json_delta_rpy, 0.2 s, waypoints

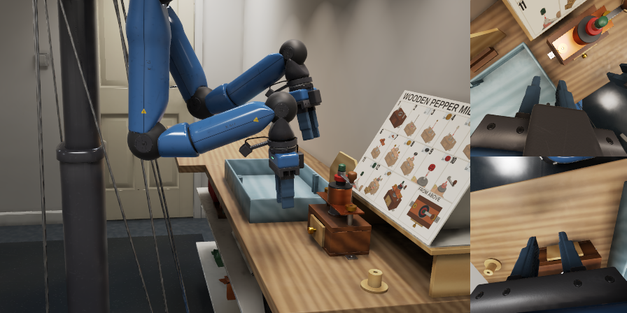R 376 -284 126, 10 0 -100, -1 100 0, 34. L 491 -109 251, 21 -22 -95, -71 -71 1, 28. Base. Camera 43 -1396 505, 18 96 -23, 98 -18 2

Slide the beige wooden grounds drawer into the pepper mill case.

{"done": true}
